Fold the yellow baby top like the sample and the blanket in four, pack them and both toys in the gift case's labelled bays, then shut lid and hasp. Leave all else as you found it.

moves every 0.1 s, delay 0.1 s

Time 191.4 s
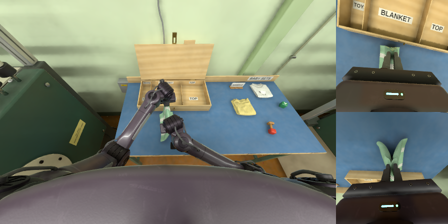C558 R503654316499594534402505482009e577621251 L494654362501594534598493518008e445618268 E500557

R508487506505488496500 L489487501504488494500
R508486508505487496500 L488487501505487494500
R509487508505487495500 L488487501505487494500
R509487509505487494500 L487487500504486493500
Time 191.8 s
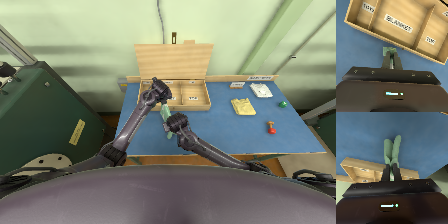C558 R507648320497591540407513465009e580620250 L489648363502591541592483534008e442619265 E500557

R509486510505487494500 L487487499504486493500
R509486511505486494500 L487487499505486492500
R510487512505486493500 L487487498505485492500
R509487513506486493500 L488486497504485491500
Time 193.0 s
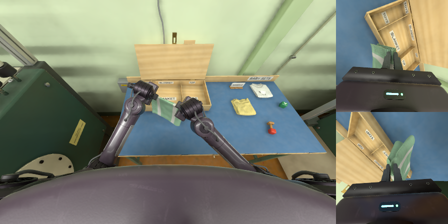C558 R517631339495582557453548426008e576622248 L475631360505582557541446574008e435623255 E500557

R503487515501488492500 L494487494499488491500
R502489515501489493500 L495490494500489491500
R502494514501490493500 L496494494500489492500
R501497513501490493500 L497497494499490493500
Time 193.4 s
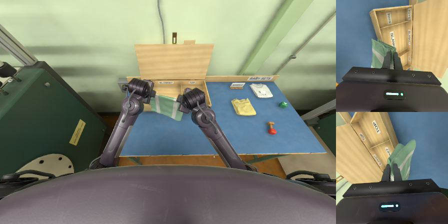C558 R518627346494582557472553420008e568623250 L472627358506582557520443579008e435623253 E500557

R500498512501490494500 L497499494499490493500
R500499511501491495500 L497499495500491493500
R500499509501492495500 L498499495500492494500
R500498508501493495500 L499499495499493494500
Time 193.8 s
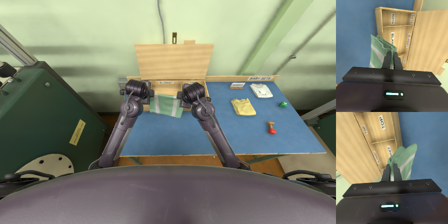C558 R518627352493582556488556418008e563624252 L471626356507582557503442582008e435624251 E500557

R500499508501494496500 L499499496499494495500
L500499497500496497500
hold
hold
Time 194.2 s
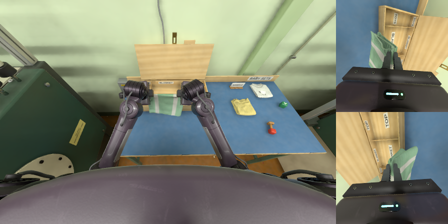C558 R518627355493582557496556418008e562623254 L471626355507582557494443582008e436624250 E500557

hold
hold
hold
hold
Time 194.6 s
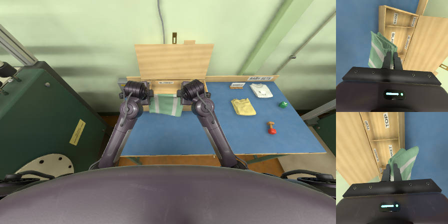C558 R518627355493582557496557418008e562623254 L471626355507582557494443582008e436624250 E500557

hold
R500499499
hold
hold
hold
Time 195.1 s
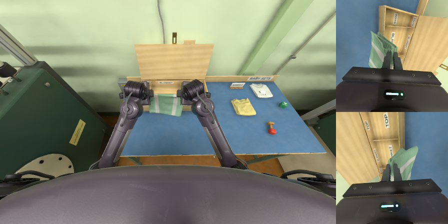C558 R518627355493582557496557418008e562623254 L471626355507582557494443582008e436624250 E500557

hold
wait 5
B502501500
B510501500
B522501501
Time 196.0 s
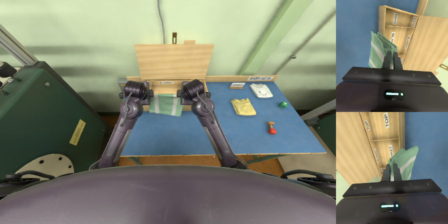C558 R518626355493582557496557418008e562623255 L471626355507582557494443582008e435624252 E500557

B533501502
R500502505500499499500 B539501502
B541501501
B538501501
